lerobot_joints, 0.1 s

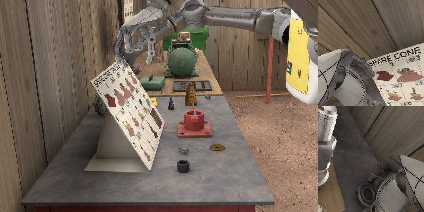R joints 90 49 -114 67 138 -25 -31, 802 -285 20, 0 0 -100, 76 64 0, 62, tips 12 12 134, 25 90 136, 6 90 135, -10 43 72. L joints 113 66 -92 102 -98 80 -100, 621 190 308, -1 -1 -100, -94 -35 1, 54, tips 13 -16 134, 25 -86 136, 7 -86 135, -11 -44 72. Torso joints 608. Base. Camera 505 1181 474, 6 -96 -29, -100 -5 -3
{"right_j1.pos": 90.3, "right_j2.pos": 49.3, "right_j3.pos": -113.8, "right_j4.pos": 66.7, "right_j5.pos": 137.7, "right_j6.pos": -25.2, "right_j7.pos": -31.1, "right_grip.pos": 60, "right_thumb_x.pos": 12.2, "right_thumb_y.pos": 11.9, "right_thumb_z.pos": 133.9, "right_index_x.pos": 25.4, "right_index_y.pos": 89.7, "right_index_z.pos": 135.6, "right_middle_x.pos": 6.4, "right_middle_y.pos": 90.1, "right_middle_z.pos": 135.3, "right_ring_x.pos": -10.3, "right_ring_y.pos": 42.9, "right_ring_z.pos": 71.6, "left_j1.pos": 113.4, "left_j2.pos": 66.0, "left_j3.pos": -91.5, "left_j4.pos": 101.7, "left_j5.pos": -97.7, "left_j6.pos": 80.2, "left_j7.pos": -99.9, "left_grip.pos": 52, "left_thumb_x.pos": 12.9, "left_thumb_y.pos": -16.0, "left_thumb_z.pos": 133.8, "left_index_x.pos": 25.5, "left_index_y.pos": -85.9, "left_index_z.pos": 135.6, "left_middle_x.pos": 6.9, "left_middle_y.pos": -86.3, "left_middle_z.pos": 135.4, "left_ring_x.pos": -10.8, "left_ring_y.pos": -43.5, "left_ring_z.pos": 71.5, "t1.pos": 608.3, "forward.pos": 0.0, "left.pos": 0.0, "turn_left.pos": 0.0}

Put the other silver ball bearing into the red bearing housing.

{"right_j1.pos": 90.3, "right_j2.pos": 49.3, "right_j3.pos": -113.8, "right_j4.pos": 66.7, "right_j5.pos": 137.7, "right_j6.pos": -25.2, "right_j7.pos": -31.1, "right_grip.pos": 50, "right_thumb_x.pos": 13.2, "right_thumb_y.pos": 16.7, "right_thumb_z.pos": 133.9, "right_index_x.pos": 25.4, "right_index_y.pos": 84.8, "right_index_z.pos": 135.6, "right_middle_x.pos": 6.4, "right_middle_y.pos": 85.3, "right_middle_z.pos": 135.3, "right_ring_x.pos": -10.3, "right_ring_y.pos": 42.8, "right_ring_z.pos": 71.7, "left_j1.pos": 113.3, "left_j2.pos": 66.0, "left_j3.pos": -91.5, "left_j4.pos": 101.7, "left_j5.pos": -97.7, "left_j6.pos": 80.2, "left_j7.pos": -99.9, "left_grip.pos": 52, "left_thumb_x.pos": 12.5, "left_thumb_y.pos": -15.7, "left_thumb_z.pos": 133.8, "left_index_x.pos": 25.4, "left_index_y.pos": -85.9, "left_index_z.pos": 135.6, "left_middle_x.pos": 6.8, "left_middle_y.pos": -86.6, "left_middle_z.pos": 135.4, "left_ring_x.pos": -10.8, "left_ring_y.pos": -43.2, "left_ring_z.pos": 70.9, "t1.pos": 608.3, "forward.pos": 0.0, "left.pos": -0.1, "turn_left.pos": 0.0}
